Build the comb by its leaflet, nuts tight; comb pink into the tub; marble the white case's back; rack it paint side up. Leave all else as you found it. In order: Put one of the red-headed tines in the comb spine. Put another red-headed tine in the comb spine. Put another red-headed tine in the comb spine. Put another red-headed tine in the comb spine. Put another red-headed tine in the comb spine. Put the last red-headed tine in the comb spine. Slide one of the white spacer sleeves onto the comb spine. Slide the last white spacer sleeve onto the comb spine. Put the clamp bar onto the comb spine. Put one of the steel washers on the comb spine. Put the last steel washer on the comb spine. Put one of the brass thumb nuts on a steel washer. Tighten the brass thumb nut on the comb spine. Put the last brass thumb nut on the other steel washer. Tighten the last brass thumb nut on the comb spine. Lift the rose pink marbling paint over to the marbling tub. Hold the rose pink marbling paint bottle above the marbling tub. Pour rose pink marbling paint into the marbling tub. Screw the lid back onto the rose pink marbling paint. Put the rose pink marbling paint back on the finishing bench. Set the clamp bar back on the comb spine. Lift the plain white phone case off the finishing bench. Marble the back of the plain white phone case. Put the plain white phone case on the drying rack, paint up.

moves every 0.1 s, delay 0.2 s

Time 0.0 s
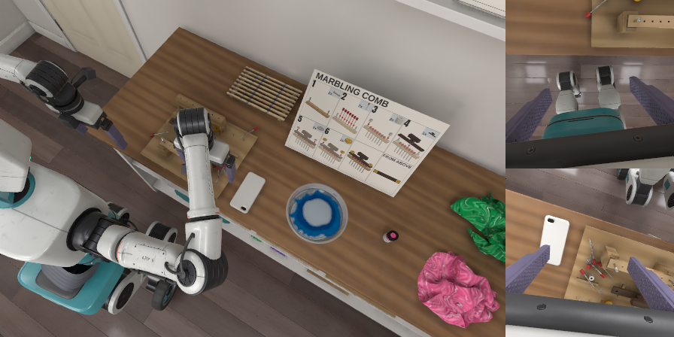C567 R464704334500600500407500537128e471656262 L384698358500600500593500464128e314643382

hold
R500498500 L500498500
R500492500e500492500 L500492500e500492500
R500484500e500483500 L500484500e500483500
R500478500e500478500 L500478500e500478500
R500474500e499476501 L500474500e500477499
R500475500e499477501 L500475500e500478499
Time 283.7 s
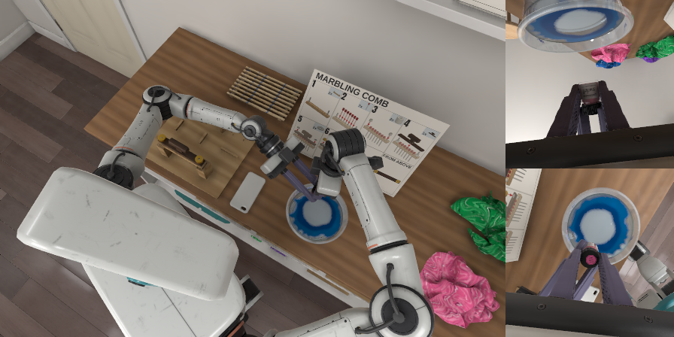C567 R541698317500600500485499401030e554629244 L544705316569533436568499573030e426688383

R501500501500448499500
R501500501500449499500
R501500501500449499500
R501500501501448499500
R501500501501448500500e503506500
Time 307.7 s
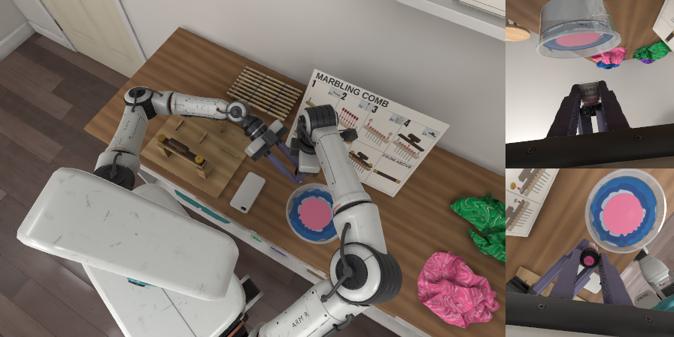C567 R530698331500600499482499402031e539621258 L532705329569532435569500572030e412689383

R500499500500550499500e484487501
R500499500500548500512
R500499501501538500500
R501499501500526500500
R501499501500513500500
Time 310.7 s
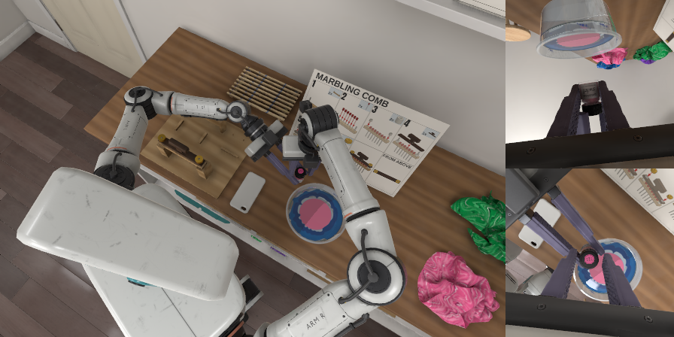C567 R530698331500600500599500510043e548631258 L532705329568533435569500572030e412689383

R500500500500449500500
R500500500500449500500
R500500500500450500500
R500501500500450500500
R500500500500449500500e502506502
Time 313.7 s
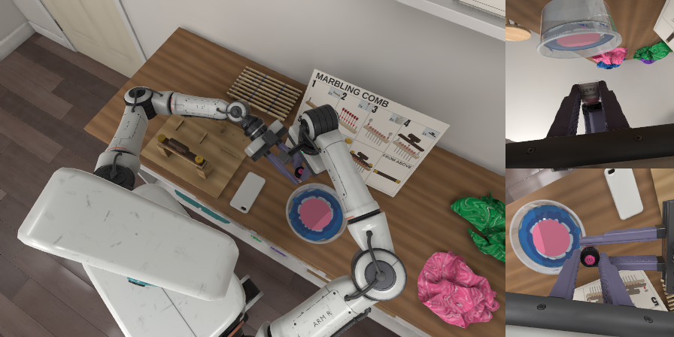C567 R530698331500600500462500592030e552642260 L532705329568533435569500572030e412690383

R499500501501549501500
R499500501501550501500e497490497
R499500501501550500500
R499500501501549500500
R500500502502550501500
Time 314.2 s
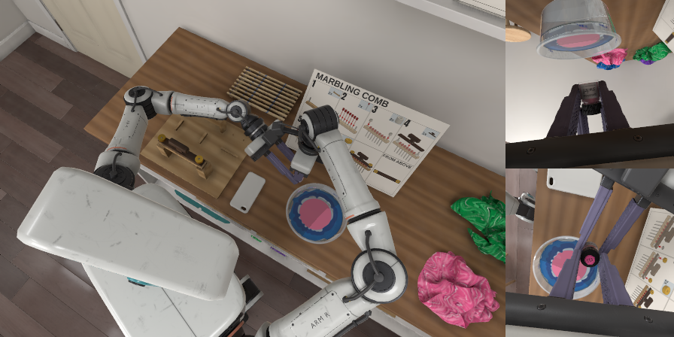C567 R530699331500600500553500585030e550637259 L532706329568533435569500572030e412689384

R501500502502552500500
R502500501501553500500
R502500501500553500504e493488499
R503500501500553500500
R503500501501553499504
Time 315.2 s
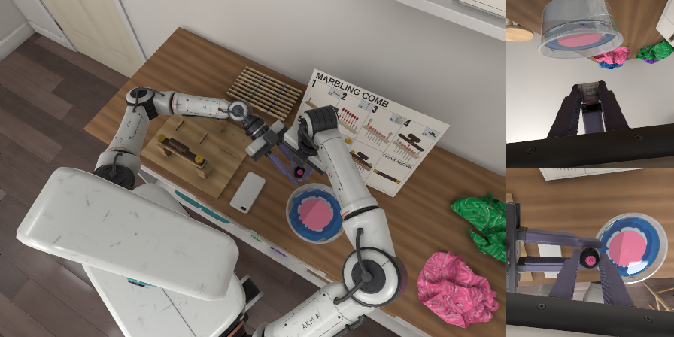C567 R530699331499600501566501425032e545627257 L532705328567533433571500571028e413690383

R502500500499540499500
R500501499500534499500
R499500499501530500500
R498500499500529501500
R497501501500530501500
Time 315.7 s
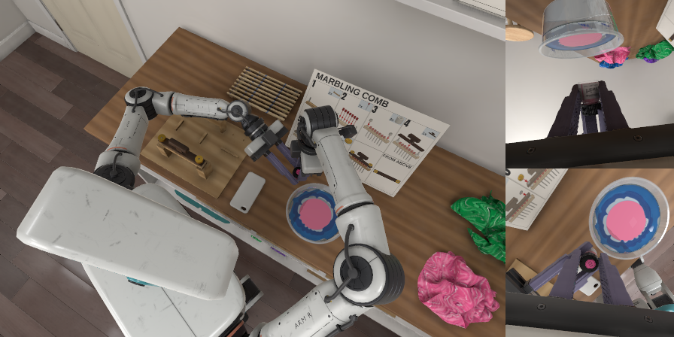C567 R531699331501600500499500400031e541622257 L531706328567532433571500570028e412690383

R496500501500530501500
R495500502500530501500
R494500503501528502500
R493500503501523502504e491494502
R493500504502517502504
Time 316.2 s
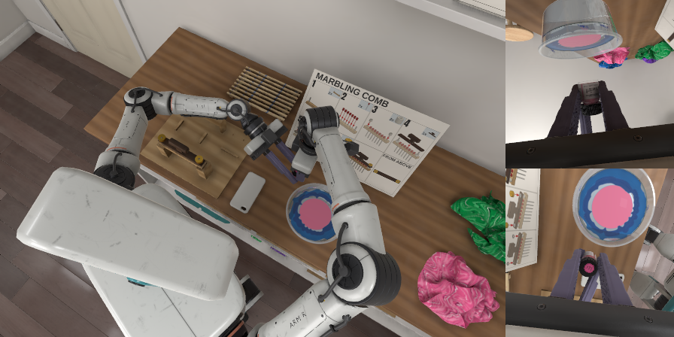C567 R532699330502600498449500414029e538619257 L531706330567532434570500571028e411690383

R492500505502509502504
R493501505502503502504
hold
R493500506502500502504
R493500506
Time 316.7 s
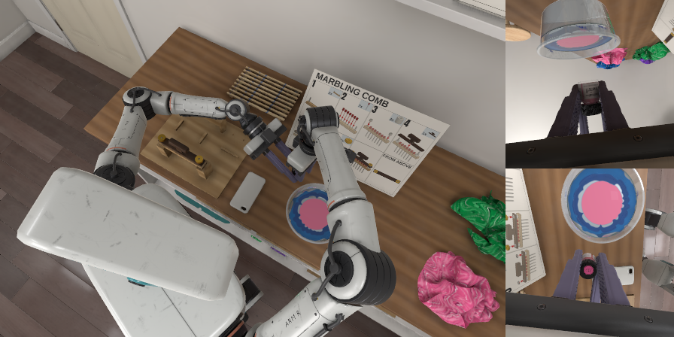C567 R532699330502600497432499427025e535617258 L531706330568532435569500572028e411690383

hold
hold
R493500506503500503517
hold
hold
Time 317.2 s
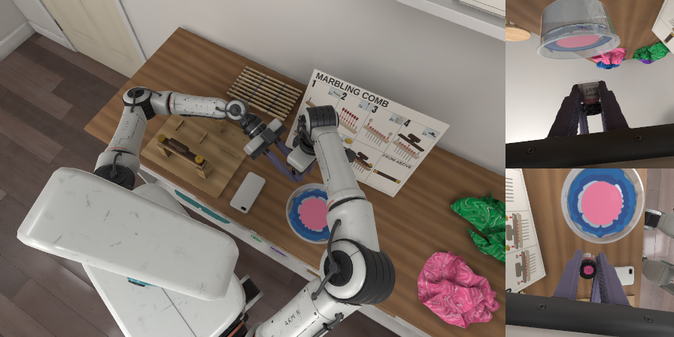C567 R532699330502600497432499427025e534617258 L531706330568532435569500572028e411690383

hold
R490501504
hold
hold
hold
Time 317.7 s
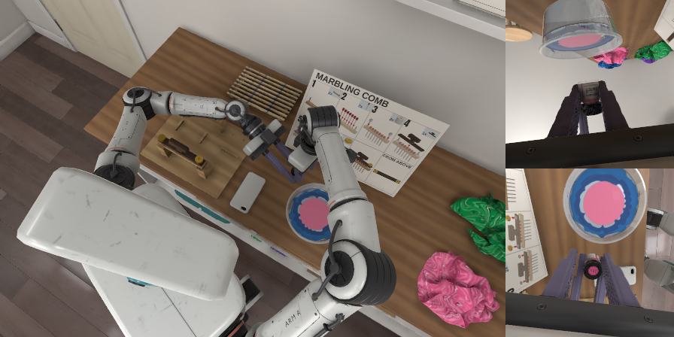C567 R533699330502600498432500427042e535617258 L531706330568532434570500571028e411690383

R490500503501487503500
R490500503501473503500
R491501503501461503500
R498501501500452501500
R500501500500448501500
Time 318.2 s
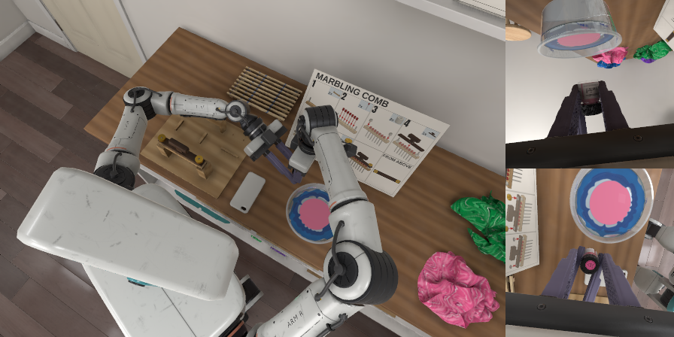C567 R530699331501600499462500408042e537619258 L532705329568533435569500572028e412689383

R499500500500448501500
R498500500499448500500
R499501500500448500500
R500501500500447500500e508509499
R500501500500447500500
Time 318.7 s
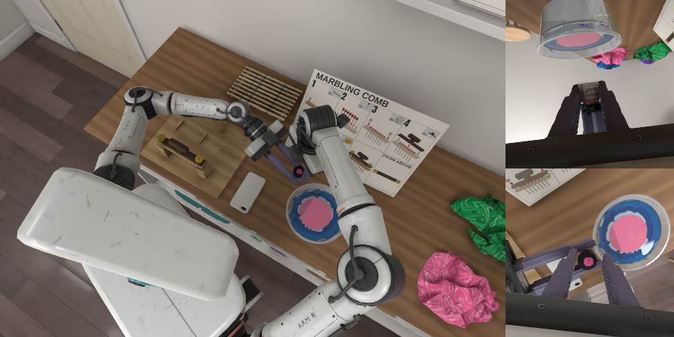C567 R530699331501600500548499412042e543625258 L532706329568533435569500572028e412689383

R499500500499448500500
R500500500499450500494
R499501497499459500500
R499501497499472500500
R500500499499486500500
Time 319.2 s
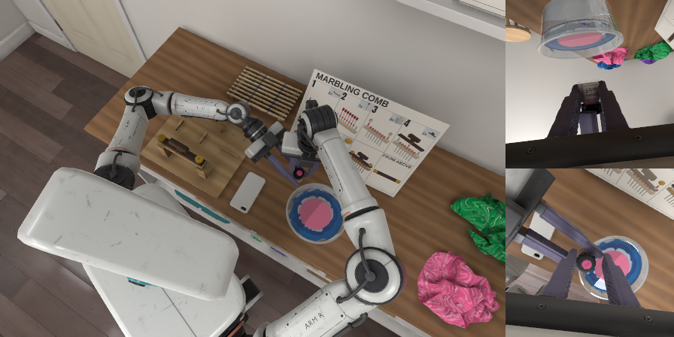C567 R530699331501600501599499489042e547630258 L532706329569533435569499572028e412689384

R502500499499495500494
hold
R503500499499501500494
hold
R503500499500501499494
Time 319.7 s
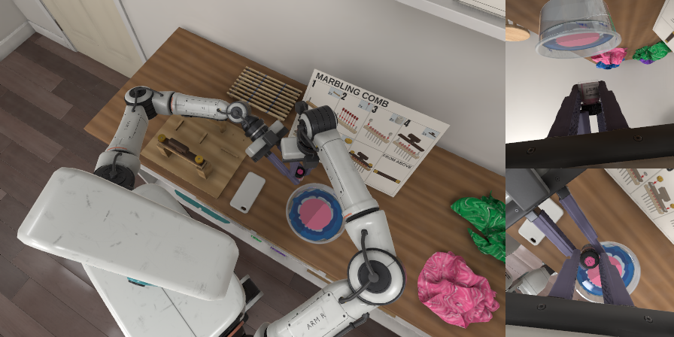C567 R529699331500600501600500509031e548632258 L533705329569533435569500573028e412689384

hold
hold
hold
R503500499499512499500
R503500499499524499500
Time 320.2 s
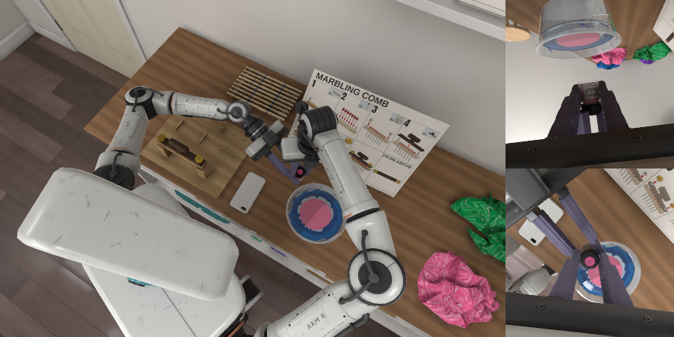C567 R529699331500600501600500509031e548632258 L533705329568533435569500572028e412689384

R503500499500536499500e494490499
R503500500500543499500
R504500501500541499500
R504500501500537499500
R504500500500534499500
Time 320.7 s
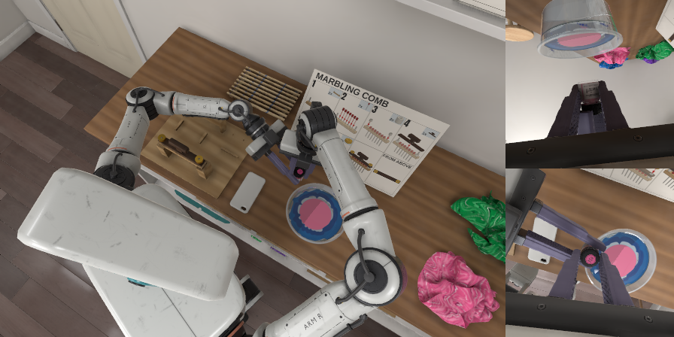C567 R529699331500600500592500460031e546629258 L532705329567533433571500571028e413690383

R503500500500532499500
R503501501500532499500
R503501500500532499500
R502500499500532499500e492489500
R502500499499530499500
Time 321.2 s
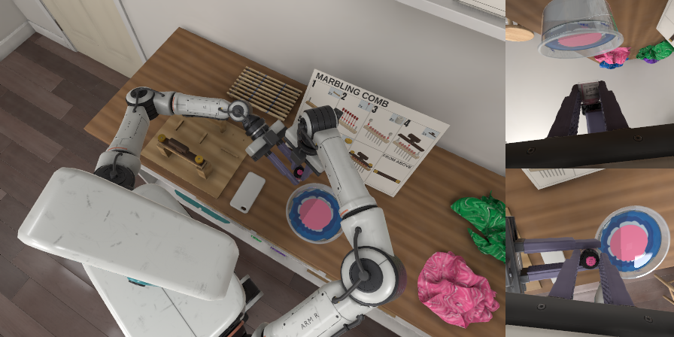C567 R530699331500600500557500418031e544627258 L532705328567533433571500571028e413690383

R502500500499526499500
R501501500500521499500
R499500499500512500500
hold
hold
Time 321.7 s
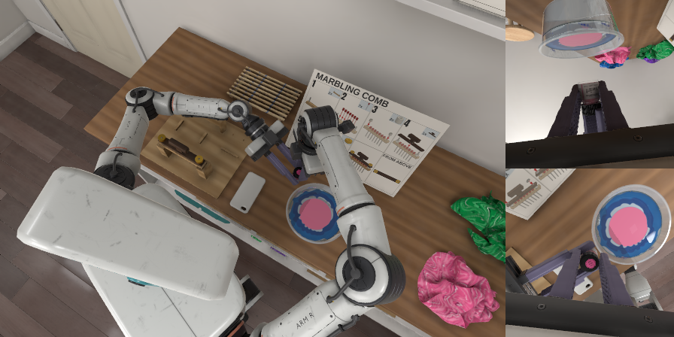C567 R530699331501600500518500402031e542623257 L532706328567532433571500570028e412690383

hold
L502500502500497500524
hold
hold
hold
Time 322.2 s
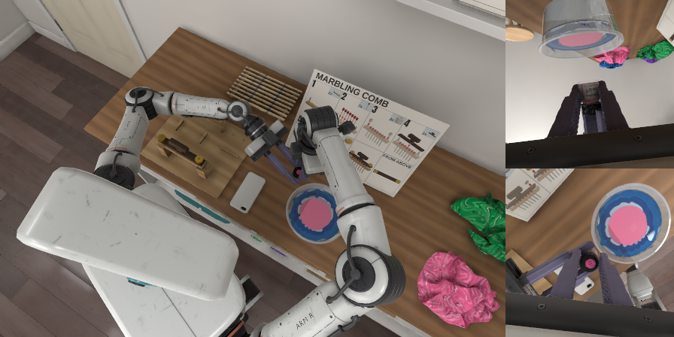C567 R530699331501600500517500401031e541623257 L532705328567532433571500571032e412690383

hold
hold
L498499502
L494497506
L487495512
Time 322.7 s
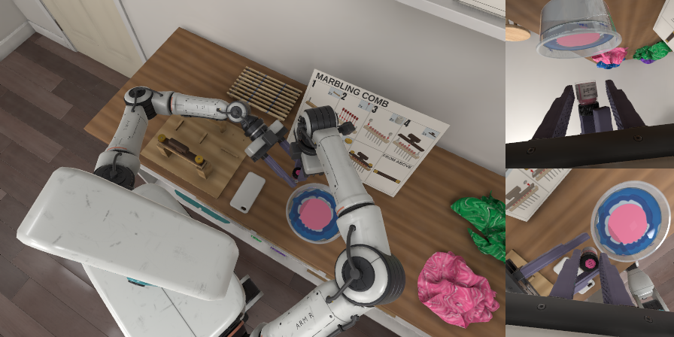C567 R530699331500600500516500401031e541623257 L532705329569533435569500572052e411689383

L481492518
R500500500 L481491518
L486493513
L492496507
L497498503
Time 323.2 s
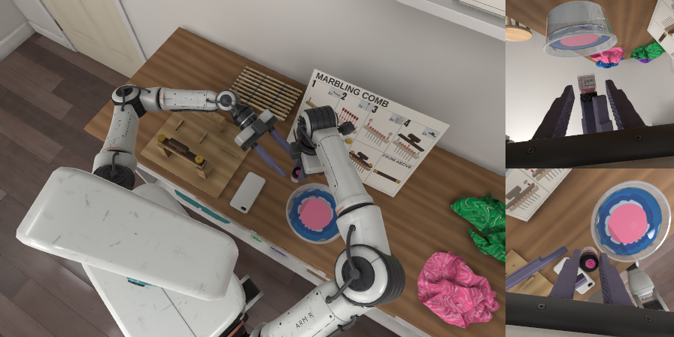C567 R530699331500600500516500401031e541623257 L524702337569533435569500573052e404687383

hold
hold
hold
R500497500500501500500
R502493499
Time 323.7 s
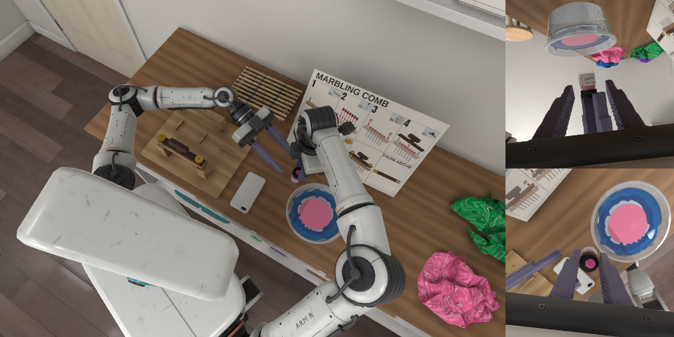C567 R530699331500600500516500401031e541623257 L523701338569533435569500572052e402687383

R508493497500503500500
R516496493500506500500
R527505486500509500500
R537513481500512500500
R544519478500513500500
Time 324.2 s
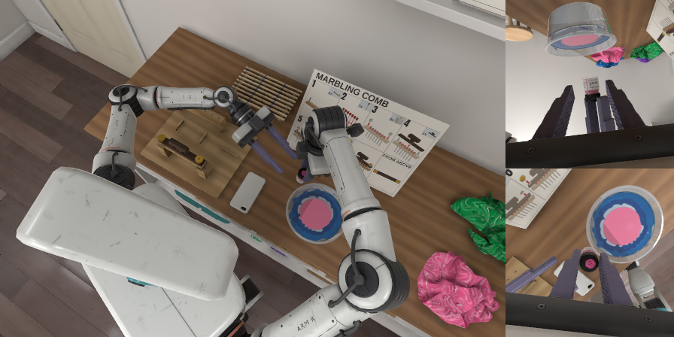C567 R535697329501600500509500400031e542622255 L523701338569533435569500572052e402687383

R547522477499513500500
R547524477499513500500
R548524477500514499500
R548523477500514499500
R547523477500513499500e518521482
